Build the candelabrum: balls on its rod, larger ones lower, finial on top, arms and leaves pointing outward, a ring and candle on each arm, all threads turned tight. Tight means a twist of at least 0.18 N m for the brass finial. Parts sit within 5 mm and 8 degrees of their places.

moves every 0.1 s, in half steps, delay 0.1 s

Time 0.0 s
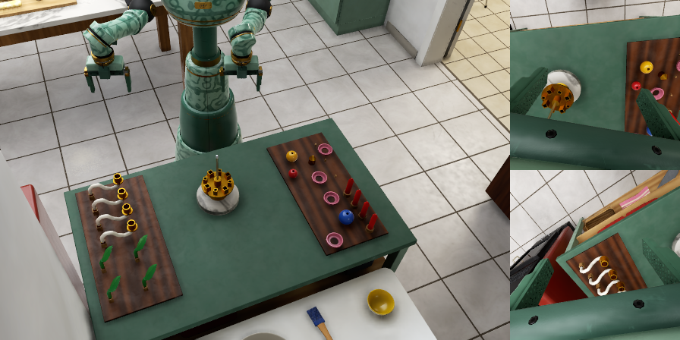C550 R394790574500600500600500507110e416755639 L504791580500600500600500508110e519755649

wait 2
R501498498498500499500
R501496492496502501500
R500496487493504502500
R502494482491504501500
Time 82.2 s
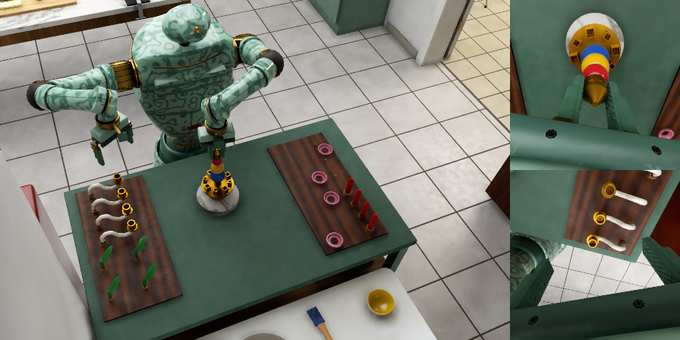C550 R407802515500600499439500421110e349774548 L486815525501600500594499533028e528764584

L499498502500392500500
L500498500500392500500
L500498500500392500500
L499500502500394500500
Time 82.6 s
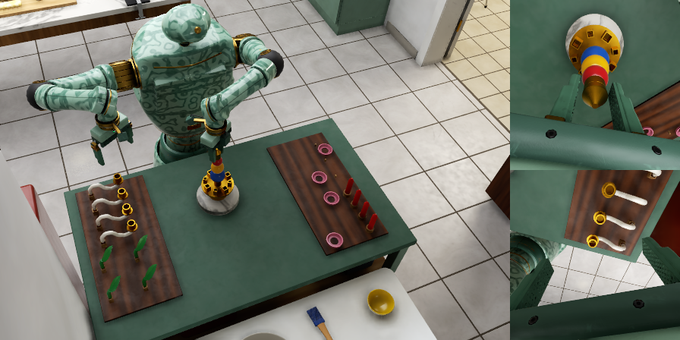C550 R407802515500600499439499421110e349774548 L485815525501600500551499586036e528764583

L499500502498392499500
L501498503498392499500
L501498503500392500500
L500498500500394500500
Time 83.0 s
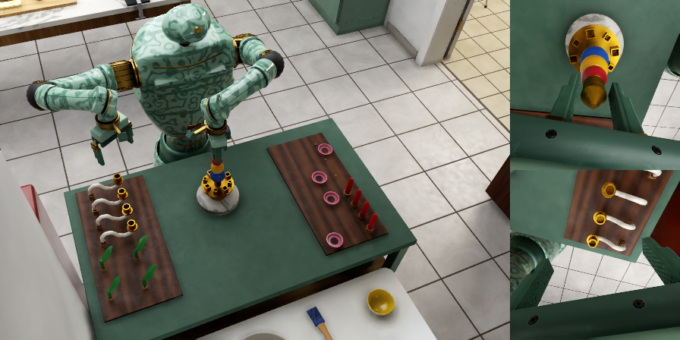C550 R407802515500600499439500421110e349774548 L485816525501600500472500596036e529764583

L500500500500394500500
L499500502498392499500
L499498502498392499500
L500498500500392500500
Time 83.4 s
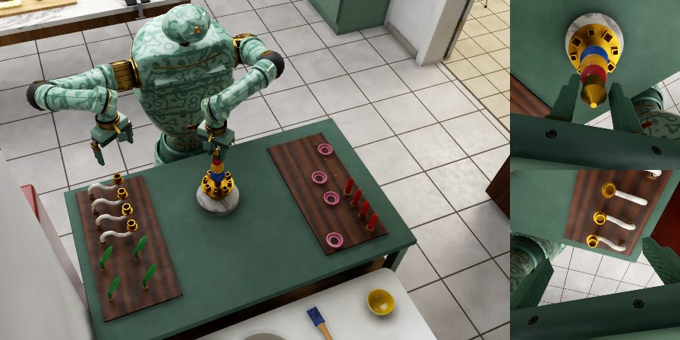C550 R407802515500600499439500421110e349774548 L485816525501600500407501537036e529765583

L500500500500394500500
L499500502500394500500
L501498503500394500500
L501498503500394500500e503508497
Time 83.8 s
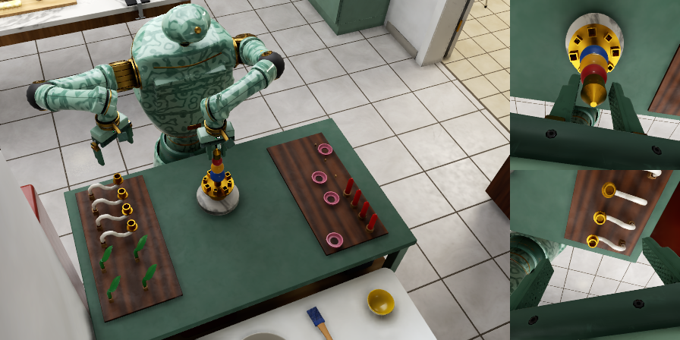C550 R407802515500600499439500421110e349774548 L485816525501600500406501467036e529765583

L499500502500392500500
L500500500500394500500
L500498500500394500500
L499498502500394500500
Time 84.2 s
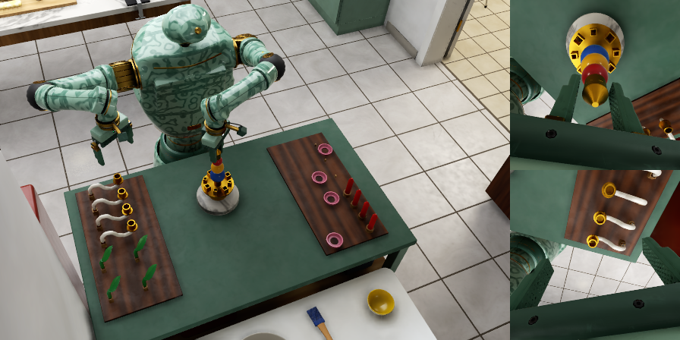C550 R407802515500600499439500421110e349774548 L486816525501600500468500405036e530767582

L499500502501394498500
L501500503501392498500
L499500502500394500500
L499498502500394500500
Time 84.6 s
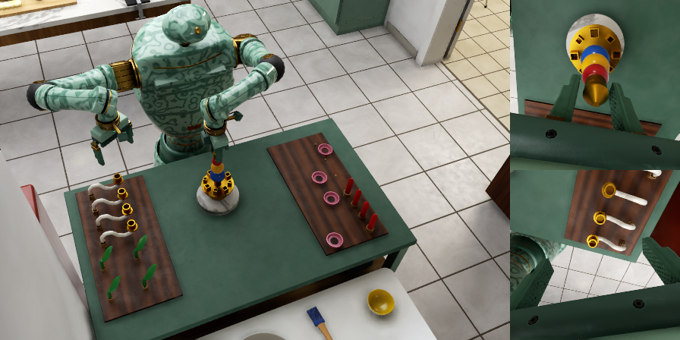C550 R407802515500600499439500421110e349774548 L486816525501600500547500412036e530767582

L499498502500408500464
L499500502500482500500
L502500501500564500500
L499500504500602500500
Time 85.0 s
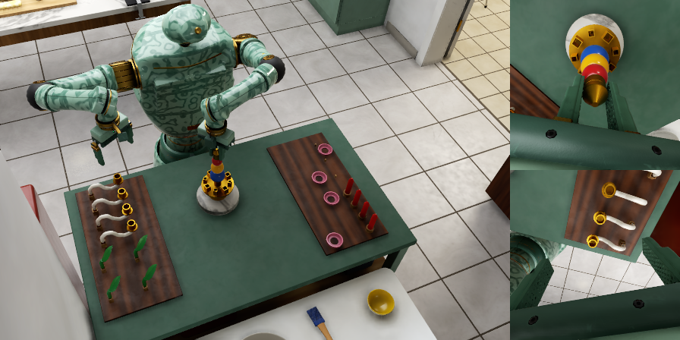C550 R407802515500600499439500421110e349774548 L486815525501600501585500448027e530768582

L499500504500608500500
L499500502500608500500
L499500502500608500500
L499500502500608500500
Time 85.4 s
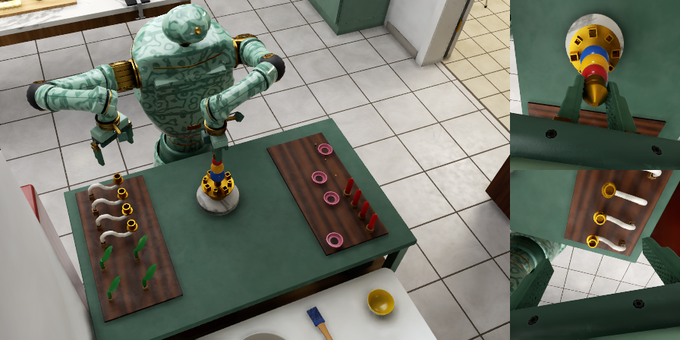C550 R407802515500600499439500421110e349774548 L486816525501600500524500403026e530767582

L499500502502606501500
L497500501502608501500
L497500501500608500500
L499500502500608500500
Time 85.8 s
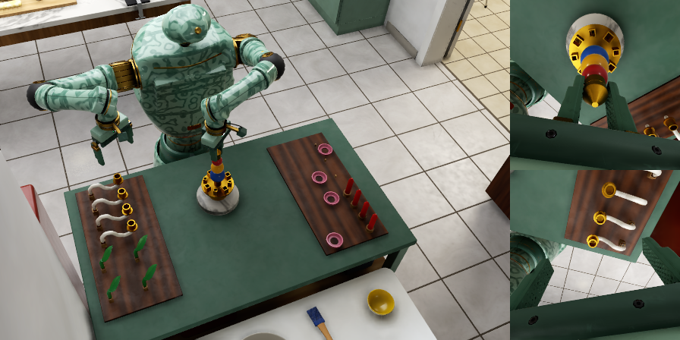C550 R407802515500600499439499421110e349774548 L486816525501600500445500416026e529766583

L499500502500606500500
L497500501500606500500
L497500501500608500500
L497500501500610500500
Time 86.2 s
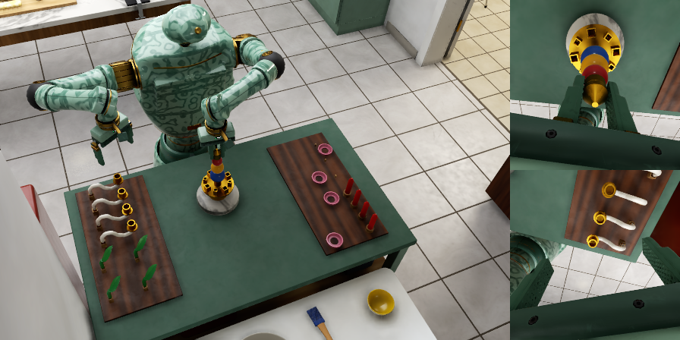C550 R407802515500600499439499421110e349774548 L486816525501600500402501481026e529765583

L497500501500608500500
L497500501500608500500
L497500501500608500500
L497500501500606500500
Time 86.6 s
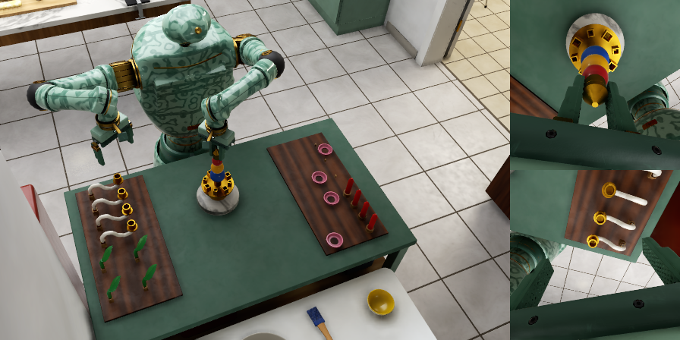C550 R407802515500600499439499421110e349774548 L486816525501600500420501559026e529765583

L497500501500606500500
L497500501500608500500
L497500503500608500500
L497500503500606500500
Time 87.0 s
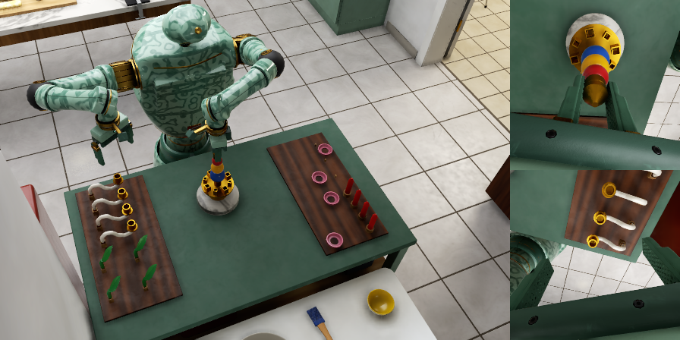C550 R407802515500600499439499421110e349774548 L486816525500600500488500599026e529764583

L497500503500608500500
L497500503500608500500
L497500503500606500500
L497500503500606500500
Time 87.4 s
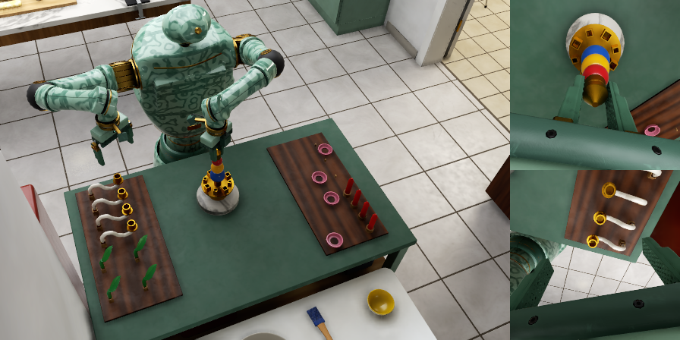C550 R407802515500600499439500421110e349774548 L486816525500600500564500577026e529764584

L497500503500600500500
L497500503500562500500
hold
L497500503500504500500
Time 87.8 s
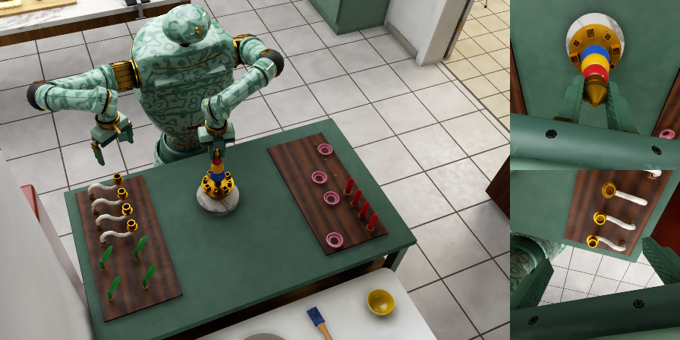C550 R407802515500600499439500421110e349774548 L486816525501600500598500521026e528764584

hold
hold
L499498502500500500500
hold
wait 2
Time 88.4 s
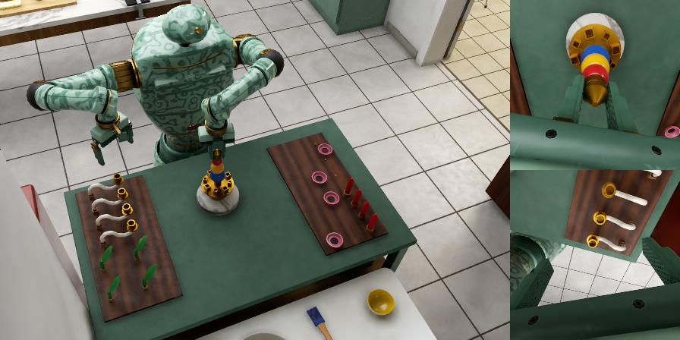C550 R407802515500600499439500421110e349774548 L486816525500600500598500519026e528764584

L499498504500454500510
L497500503500408500500
L497500501500392500500
L500498500500392500500
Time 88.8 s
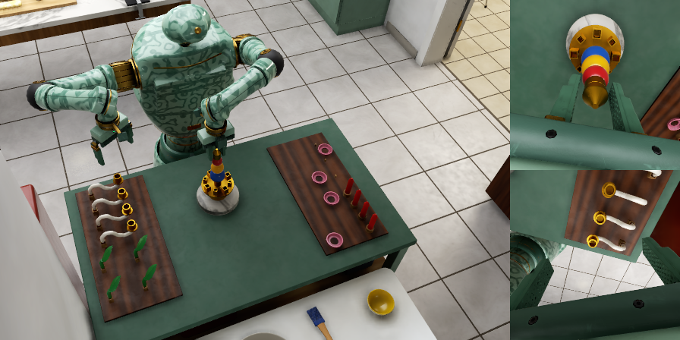C550 R407802515500600499439499421110e349774548 L485816525501600500587499550036e528764584

L502498501500392500500
L499500502500392500500
L499500502500392500500
L499498502500394500500
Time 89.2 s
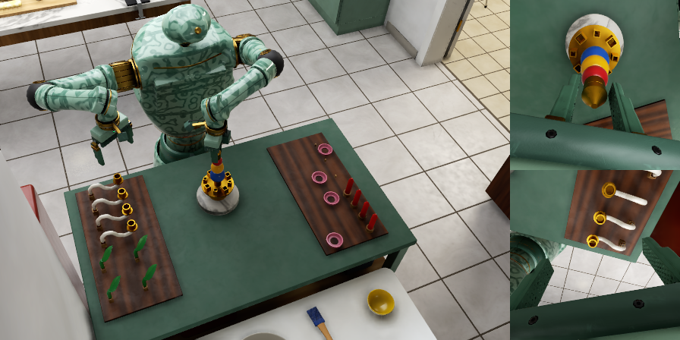C550 R407802515500600499439499421110e349774548 L485816525500600500513500599036e528764584

L500498500500392500500
L500500500498392499500
L499500502498394499500
L501498503500394500500
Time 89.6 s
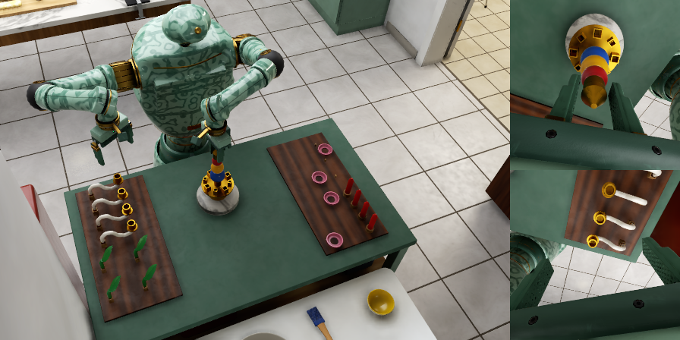C550 R407802515500600499439500421110e349774548 L485816525501600500436501577036e529764583

L501498503500394500500
L499500502500394500500
L500498500500392500500
L500498500500392500500
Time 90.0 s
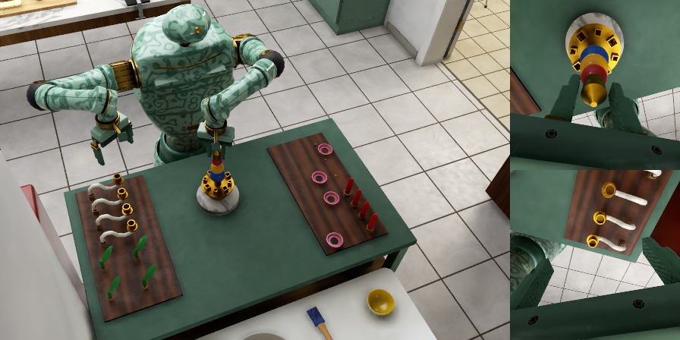C550 R407802515500600499439500421110e349774548 L486816525501600500400501508036e529764583

L499498502500392500500
L499500502500394500500
L499500502501392498500
L499500502501394498500
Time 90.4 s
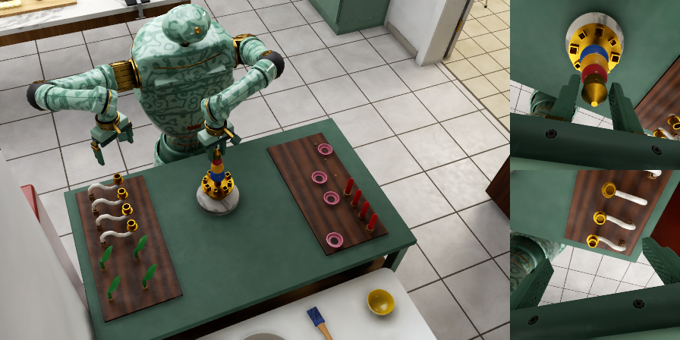C550 R407802515500600499439499421110e349774548 L485816525501600500426501432036e529765583

L500498500498394499500
L502498501498392499500
L501498503500392500500
L499500502500394500500e504512495
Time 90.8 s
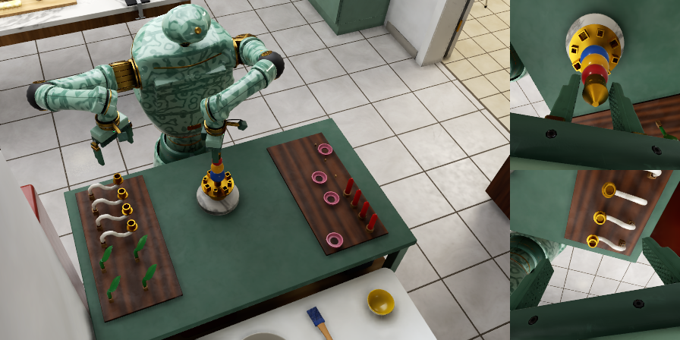C550 R407802515500600499439500421110e349774548 L486816525501600500489500401036e529765583

L499500502500394500500
L499500502500394500500
L499498502500392500500
L499498502500408500464
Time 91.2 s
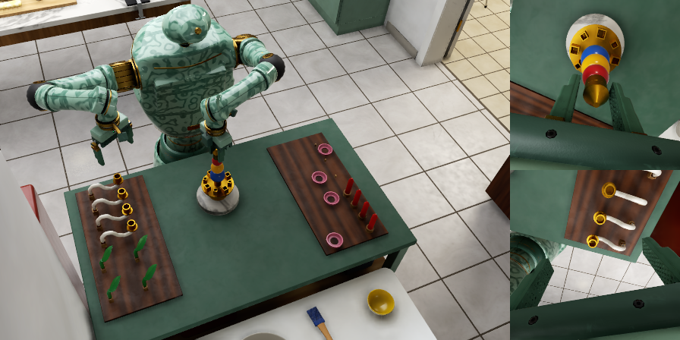C550 R407802515500600499439500421110e349774548 L485816525501600500571499430036e530767582

L500500500500482500500
L499500502500564500500
L499500504500602500500
L499500504500610500500
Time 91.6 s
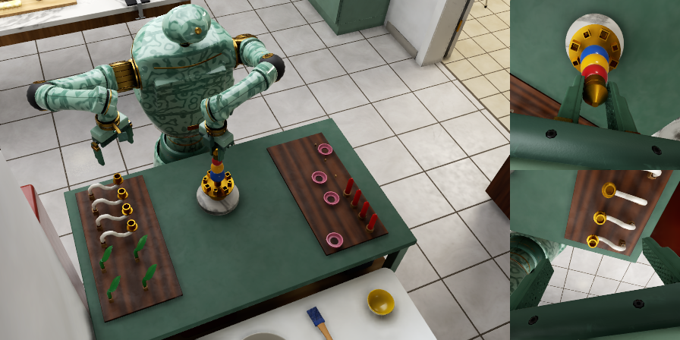C550 R407802515500600499439499421110e349774548 L486816525501600500568499427026e529767582

L499500504500610500500
L499500502500610500500
L499500502500610500500
L499500502502608501500
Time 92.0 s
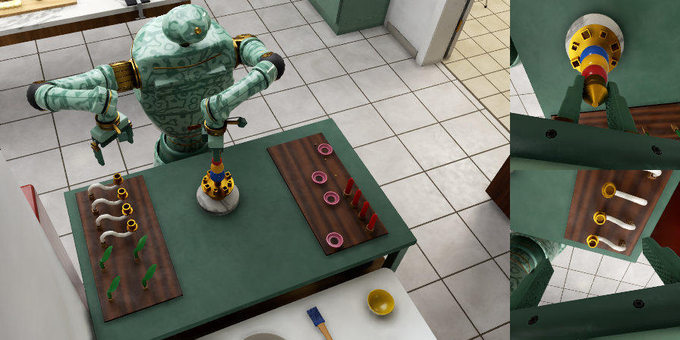C550 R407802515500600499439500421110e349774548 L486816525501600500503500400026e529766583

L499500502502606501500
L497500501500606500500
L497500501500608500500
L497500501500608500500
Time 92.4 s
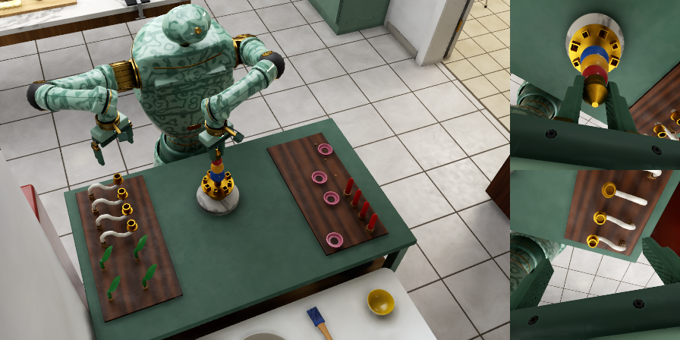C550 R407802515500600499439499421110e349774548 L486816525501600500423500437026e529765583

L497500501500608500500
L497500501500606500500
L497500501500608500500
L497500501500608500500
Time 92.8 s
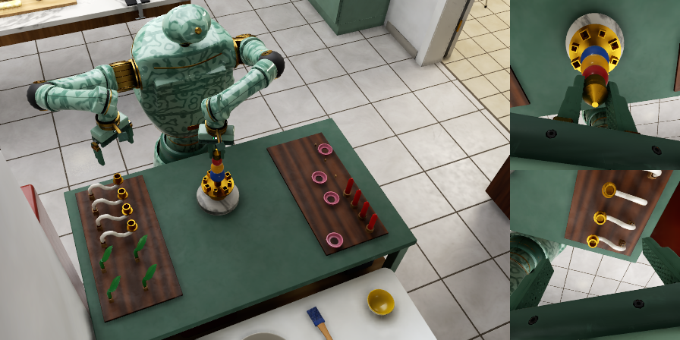C550 R407802515500600499439499421110e349774548 L486816525500600500401500512026e529765583

L497500501500608500500
L497500501500608500500
L497500501500608500500
L497500501500606500500
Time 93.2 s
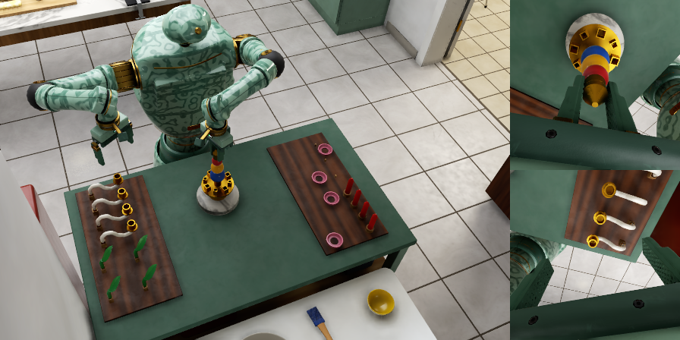C550 R407802515500600499439499421110e349774548 L486816525500600500441500581026e529764583

L497500501500608500500
L497500501500606500500
L497500503500608500500
L497500503500608500500
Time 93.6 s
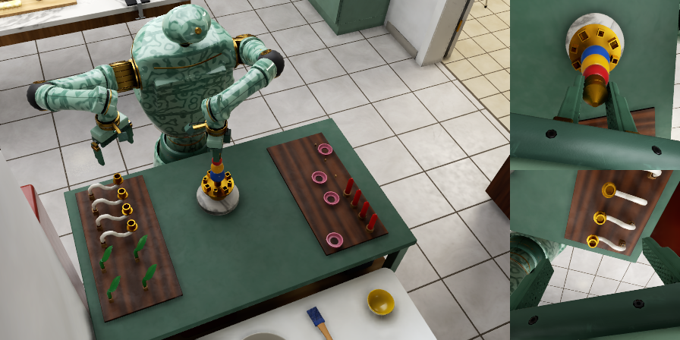C550 R407802515500600499439499421110e349774548 L486816525500600500507500600026e529764584

L497500503500608500500
L497500503500610500500
L497500503500606500500
L497500503500600500500
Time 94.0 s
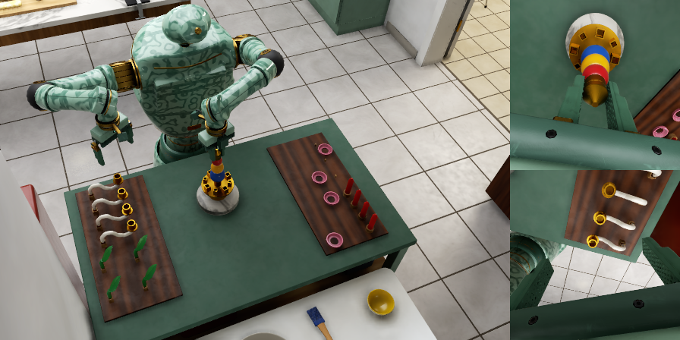C550 R407802515500600499439500421110e349774548 L486816525501600500584499554026e529764584

L497500503500562500500
L497500503500522500500
hold
hold
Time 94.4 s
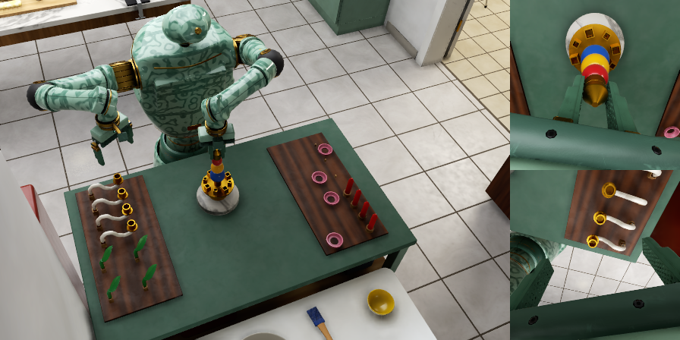C550 R407802515500600499439500421110e349774548 L486816525501600500598499519026e528764584

L499498502
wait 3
L499498504500454500510
L497500503500410500500
L497500501500394500500
L500498500500392500500
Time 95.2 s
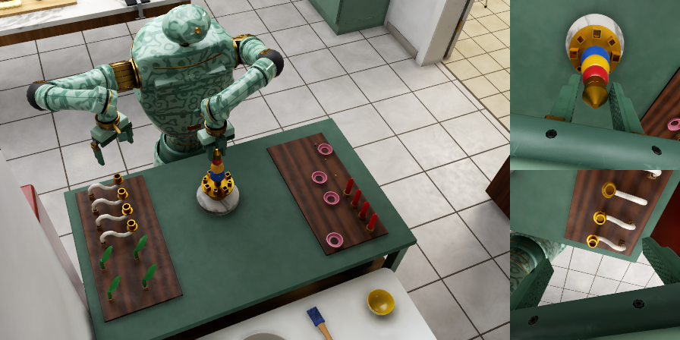C550 R407802515500600499439499421110e349774548 L486816525501600500587499550036e528764584

L499498502500394500500
L499500502500394500500
L499500502500394500500
L502498501500392500500
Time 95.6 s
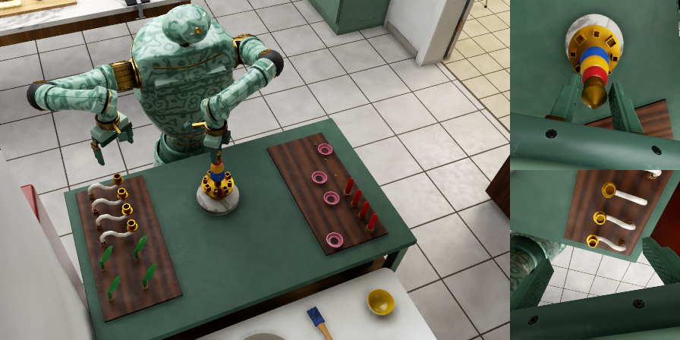C550 R407802515500600499439499421110e349774548 L485816525500600501513499599036e528764584

L502498501498392499500
L500500500498394499500
L499500502500394500500
L499498502500394500500
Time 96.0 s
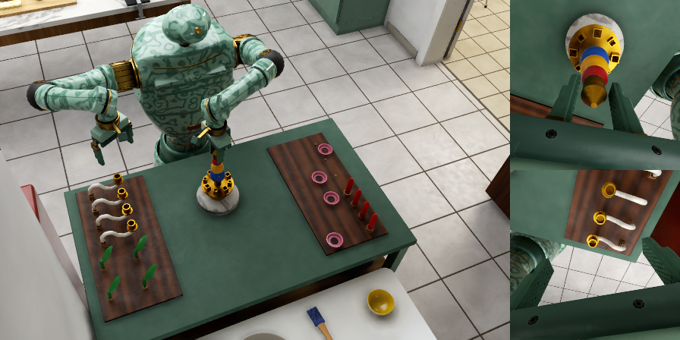C550 R407802515500600499439499421110e349774548 L485816525500600500437500578036e529764584

L500498500500392500500
L500498500500394500500
L499500502500392500500
L499500502500394500500
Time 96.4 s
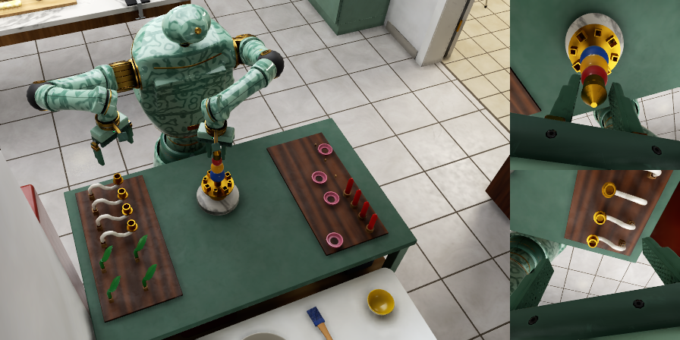C550 R407802515500600499439499421110e349774548 L486816525500600500400500508036e529764583

L501500503500392500500
L501498503501392498500
L499498502501394498500
L499498502498394499500
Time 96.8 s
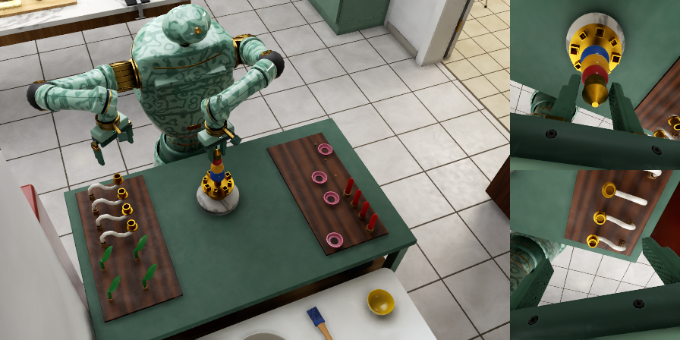C550 R407802515500600499439499421110e349774548 L486816525501600500420501440036e529765583

L499500502498392499500
L500500500500392500500
L500498500500392500500
L499498502500394500500
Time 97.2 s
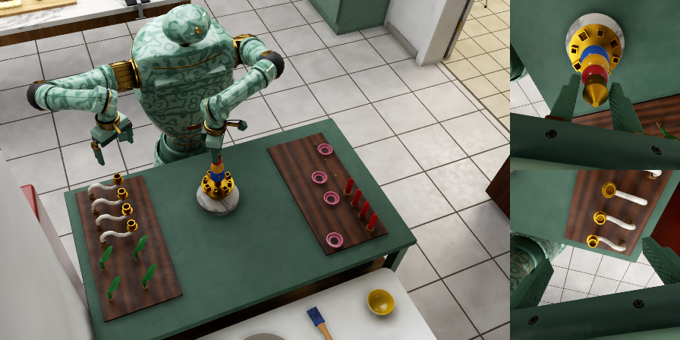C550 R407802515500600499439499421110e349774548 L486816525501600500498500400036e529765583

L499498502500394500500
L501500503500392500500e504510495
L499500502500392500500
L499500502500408500464
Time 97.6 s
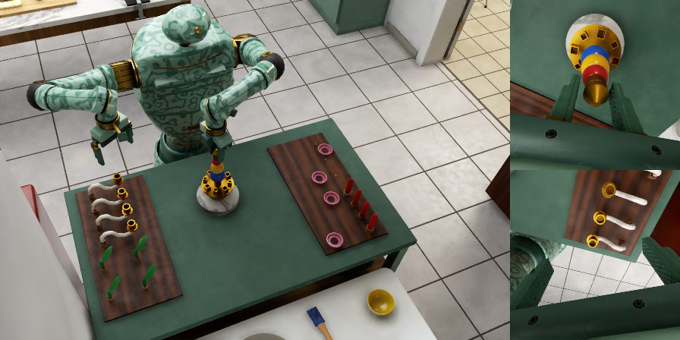C550 R407802515500600499439499421110e349774548 L486816525501600500571500430036e529766583

L500498500500482500500
L499498502500564500500
L497498503500602500500
L497498501500610500500
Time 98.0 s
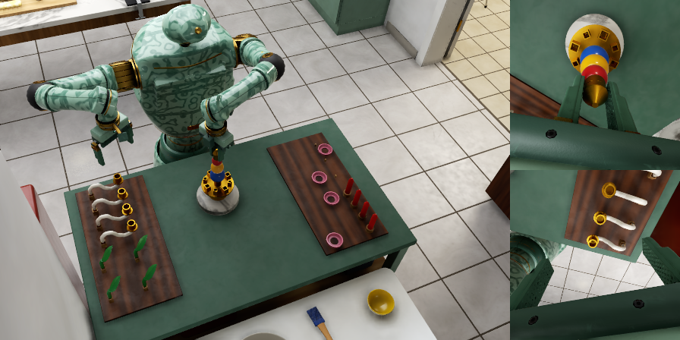C550 R407802515500600499439500421110e349774548 L486816525501600500575499434027e529766582

L497498501500610500500
L497498501500608500500
L497498501502608501500
L497498503502610501500
